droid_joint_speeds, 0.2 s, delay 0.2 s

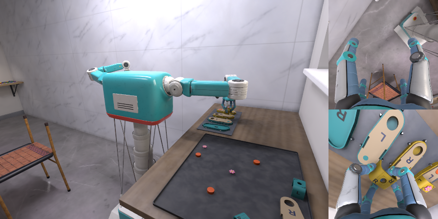R joints 6 90 -4 110 89 -90 31, 347 -514 88, -1 -1 -100, 99 -16 0, 46, tips 0 -29 123, 12 0 118, 0 30 123, -12 0 118. L joints 46 89 -25 126 -77 101 -39, 340 377 187, 0 0 -100, 0 -100 0, 126, tips 0 73 123, 73 0 123, 0 -73 123, -73 0 123. Torso joints 406. Base. Camera -852 -707 509, 81 48 -33, 50 -87 -5

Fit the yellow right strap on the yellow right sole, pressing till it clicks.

[0.45, -0.38, -0.38, -0.27, -0.28, -0.13, -0.19, 0.75, 0.000, 0.000, 0.000, 0.000, 0.000, 0.000, 0.000, 0.000, 0.000, 0.000, 0.000, 0.000, 0.00, 0.01, 0.00, 0.00, 0.00, 0.00, 0.00, 0.00, 0.000, 0.000, 0.000, 0.000, 0.000, 0.000, 0.000, 0.000, 0.000, 0.000, 0.000, 0.000, 0.000, 0.000, 0.000, 0.00]
